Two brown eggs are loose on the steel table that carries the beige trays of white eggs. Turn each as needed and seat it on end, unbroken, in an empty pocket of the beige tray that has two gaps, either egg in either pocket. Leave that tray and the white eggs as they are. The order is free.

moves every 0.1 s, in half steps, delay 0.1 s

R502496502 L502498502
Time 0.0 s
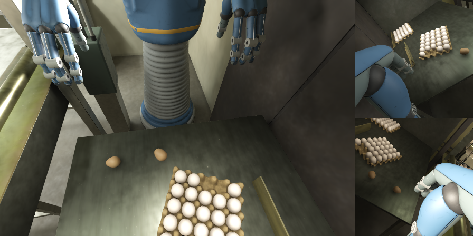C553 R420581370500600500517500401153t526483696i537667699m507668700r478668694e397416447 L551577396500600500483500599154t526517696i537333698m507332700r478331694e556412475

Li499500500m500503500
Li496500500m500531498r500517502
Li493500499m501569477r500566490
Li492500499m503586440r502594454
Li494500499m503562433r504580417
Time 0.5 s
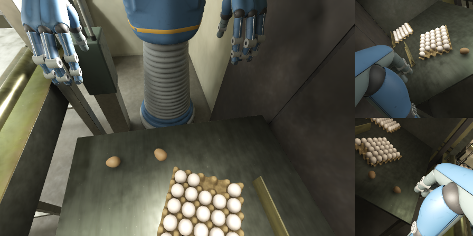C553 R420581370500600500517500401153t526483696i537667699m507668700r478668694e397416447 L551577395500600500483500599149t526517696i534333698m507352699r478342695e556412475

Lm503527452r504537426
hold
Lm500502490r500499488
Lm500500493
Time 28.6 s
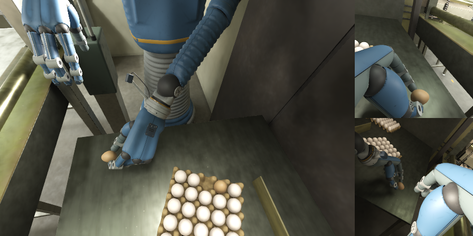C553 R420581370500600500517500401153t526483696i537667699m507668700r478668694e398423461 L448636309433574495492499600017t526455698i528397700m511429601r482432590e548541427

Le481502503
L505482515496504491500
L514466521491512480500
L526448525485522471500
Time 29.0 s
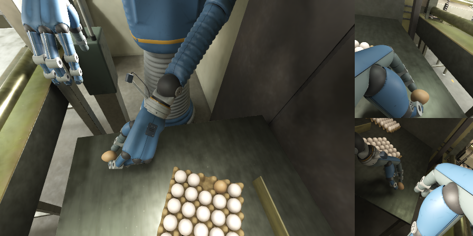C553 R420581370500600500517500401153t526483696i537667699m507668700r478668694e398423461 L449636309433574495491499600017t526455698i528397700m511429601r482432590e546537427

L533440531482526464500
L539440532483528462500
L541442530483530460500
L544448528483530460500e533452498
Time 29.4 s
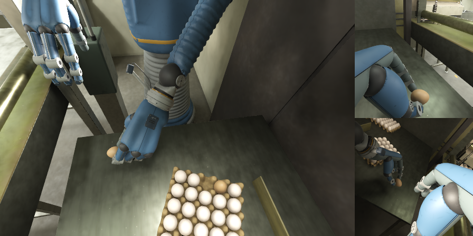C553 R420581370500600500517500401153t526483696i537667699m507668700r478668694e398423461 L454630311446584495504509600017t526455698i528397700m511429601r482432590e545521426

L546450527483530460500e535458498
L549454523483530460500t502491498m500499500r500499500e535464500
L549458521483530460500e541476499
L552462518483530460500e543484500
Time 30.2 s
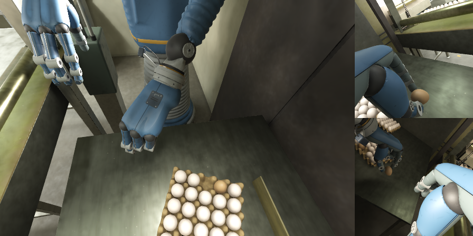C553 R420581370500600500517500401153t526483696i537667699m507668700r478668694e398423461 L473618313483598488540518590017t527455698i528397700m512428601r481431590e551500427

L558478505480528464500
L557482502480528464500
L559484501482528464500
L559490501483528462500
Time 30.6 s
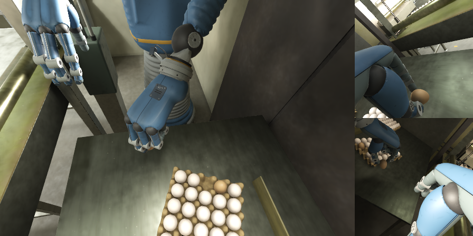C553 R420581370500600500517500401153t526483696i537667699m507668700r478668694e398423461 L483615312500598479557517580017t527455698i528397700m512428601r481431590e553494428

L563492500483528462500e516504499
L564494498481528462500e508502499
L564496498481528462500
L562500497481528462500
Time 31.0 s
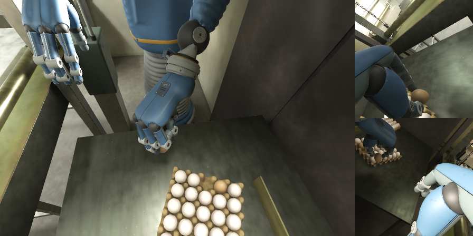C553 R420581370500600500517500401153t526483696i537667699m507668700r478668694e398423461 L494614310516593468572511569017t527455698i528397700m512428601r481431590e555491429

L564504496481526462500e507510497
L573510489483522468500e509518496
L591516480488516477500e495518495
L608524467494510487500e462522497
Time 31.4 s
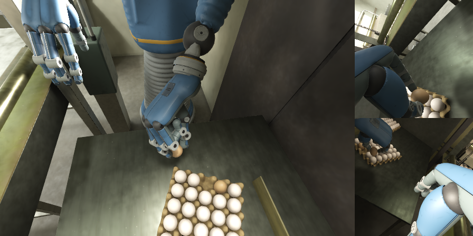C553 R420581370500600500517500401153t526483696i537667699m507668700r478668694e398423461 L504613306529585455583502556017t527455698i528397700m512428601r481431590e557490429

L614532458e449536492
L608542453e439560489
L599554451500500498500e440588483
L572554452e444606483
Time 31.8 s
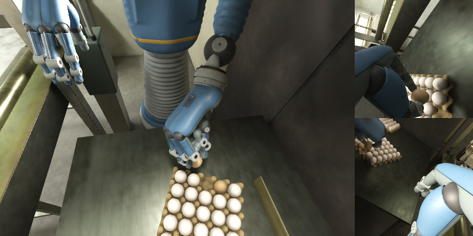C553 R420581370500600500517500401153t526483696i537667699m507668700r478668694e398423460 L520618299531582452585499552017t527455698i528397700m512428601r481431590e555494428

L549554456e450618485
L526546468e463608489
Le471578495
hold
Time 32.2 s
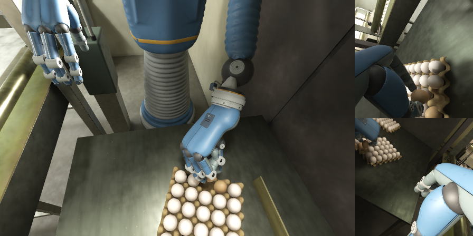C553 R420581370500600500517500401153t526483696i537667699m507668700r478668694e397423461 L530626291530583453585499552017t527455698i528397700m512428601r481431590e549507426

hold
hold
hold
L505498507498500500500
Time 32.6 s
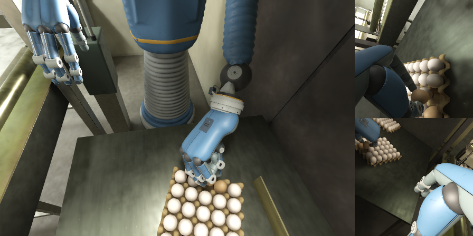C553 R420581370500600500517500401153t526483696i537667699m507668700r478668694e397423461 L530629289531582452585498553017t527455698i528397700m512428601r481431590e548510426

hold
hold
hold
L504508509498500500500
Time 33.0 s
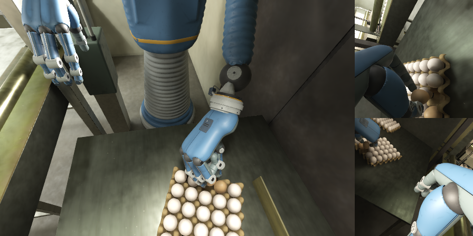C553 R420581370500600500517500401153t526483696i537667699m507668700r478668694e398423461 L530629289532582452585498552017t527455698i528397700m512428601r481431590e548510426

L504520509496500497500
L504534509
L504538509495502495500
L504536509
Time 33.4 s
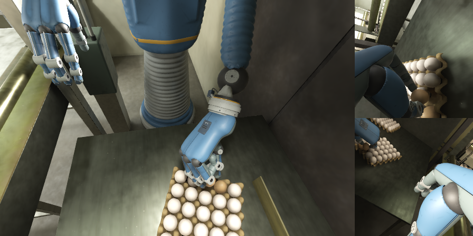C553 R420581370500600500517500401153t526483696i537667699m507668700r478668694e398423461 L530633289532581451585498552017t527455698i528397700m512428601r481431590e549513426

L504532509
L504528511
L502520509
L502512511t500491498
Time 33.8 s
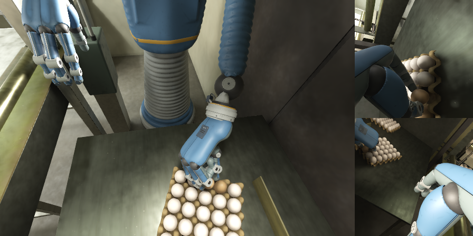C553 R420581370500600500517500401153t526483696i537667699m507668700r478668694e398423461 L530638289533580450586497552017t527455698i528397700m512428601r481431590e550518425

hold
L504498511
hold
hold
hold
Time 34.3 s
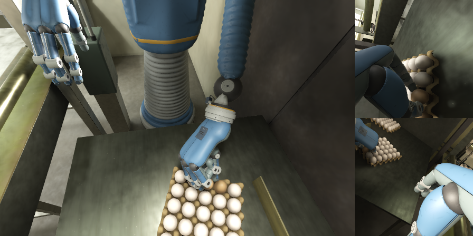C553 R420581370500600500517500401153t526483696i537667699m507668700r478668694e398423461 L530640289533580449586497552017t527455698i528397700m512428601r481431590e551520425

hold
L508498512
hold
L508498512500498500500
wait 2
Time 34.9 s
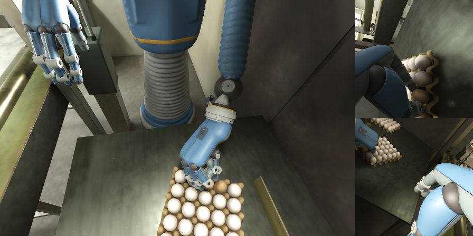C553 R420581370500600500517500401153t526483696i537667699m507668700r478668694e398423461 L530640289533580450586497552017t527455698i528397700m512428601r481431590e551520425

hold
hold
Lt500493498i501506499
Lt500498500i500502500
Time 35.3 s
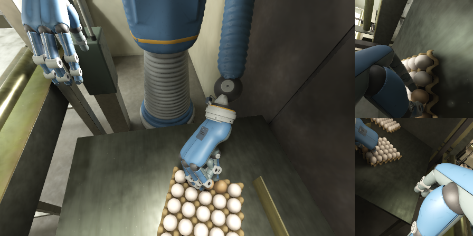C553 R420581370500600500517500401153t526483696i537667699m507668700r478668694e398423461 L530640289534580450585497552017t527455698i528397700m512428601r481431590e550520425

Lt500501500i500499500
L504496509500500500500t500503500i500498500
Lt500503500m500500503r500502504
L504494511i500497500r500503506
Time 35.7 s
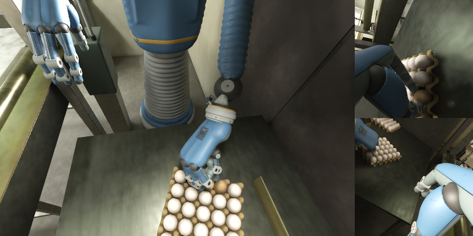C553 R420581370500600500517500401153t526483696i537667699m507668700r478668694e398423461 L530640289534580450585497552017t527455698i528396700m512428601r481431590e550520425

L506490511m500500503
L506482511i499498500m500500503
L506470509m499498506r500501505
L506458509m499502510r500501507
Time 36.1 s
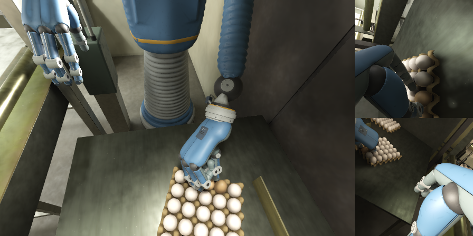C553 R420581370500600500517500401153t526483696i537667699m507668700r478668694e398423461 L530639289534580450585497552021t527457698i528393700m512428606r482434596e550520426

L506446511m499501507r500501508
L506438513i500501500m500500504r500500506
L503424515m500500504
L500416522i500501500m500500504r500500502e476438508
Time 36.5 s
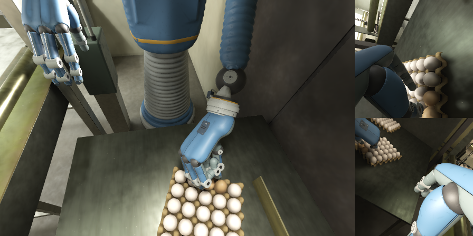C553 R420581370500600500517500401153t526483696i537667699m507668700r478668694e397423461 L530631289534580450585497552021t527457698i528393700m511429614r482435605e550513426

L493410537m500500503e481418513
L483412556m500500503e499406516
L474424574e533408518
L469440590e564422518
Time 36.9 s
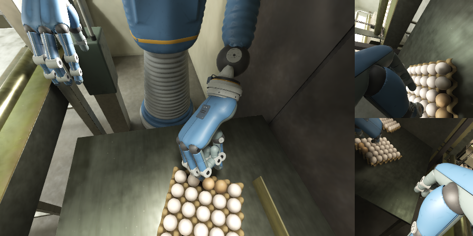C553 R420581370500600500517500401153t526483696i537667699m507668700r478668694e397423461 L527617293534579449585497552020t527457698i528393700m511430618r482435606e552498428

L462456595m500500501e581450515
L460468596e579468515
L455470591e567478512
L461480580
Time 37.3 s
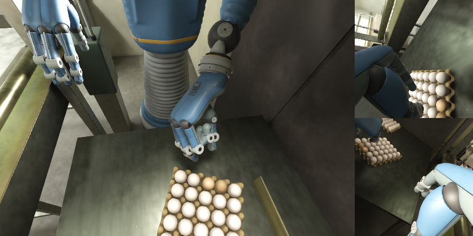C553 R420581370500600500517500401153t526483696i537667699m507668700r478668694e397423461 L522609305535579449585497553020t527457698i528393700m511430619r482435606e569488431

L473492558
L485498536
hold
hold
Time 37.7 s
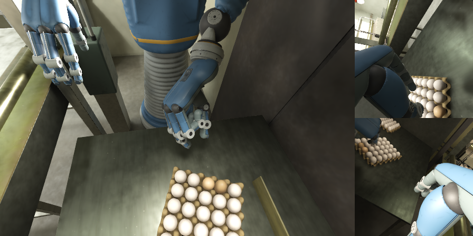C553 R420581370500600500517500401153t526483696i537667699m507668700r478668694e397423461 L517607313534579449585497552020t527457698i528393700m511430619r482435606e576485433

hold
hold
hold
hold
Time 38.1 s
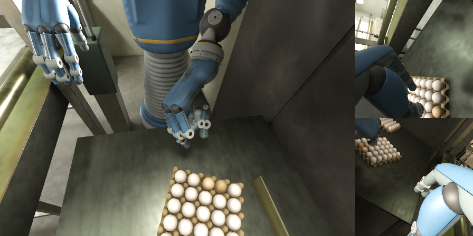C553 R420581370500600500517500401153t526483696i537667699m507668700r478668694e397423461 L517607313534580450585497552020t527457698i528393700m511430619r482435606e575485433

L503502505
L503502505
hold
hold
hold
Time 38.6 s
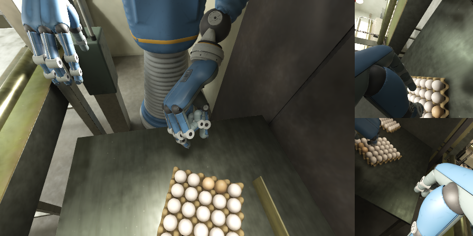C553 R420581370500600500517500401153t526483696i537667699m507668700r478668694e397423461 L517608313534580450585497552020t527457698i528393700m511430619r482435606e575485433

hold
hold
hold
hold
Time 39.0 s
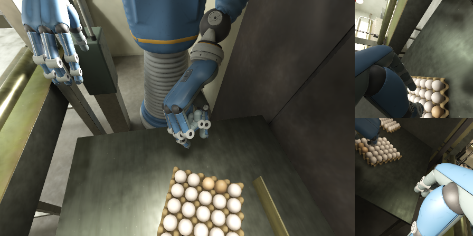C553 R420581370500600500517500401153t526483696i537667699m507668700r478668694e397423461 L517608313534580450585497552020t527457698i528393700m511430619r482435606e575485433

hold
hold
hold
hold
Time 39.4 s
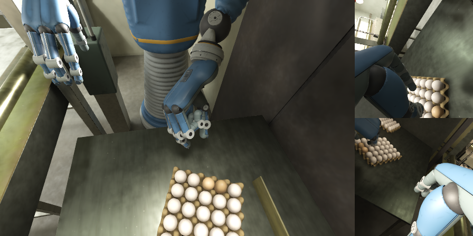C553 R420581370500600500517500401153t526483696i537667699m507668700r478668694e397423461 L517608313534580450585497552020t527457698i528393700m511430619r482435606e575485433

done
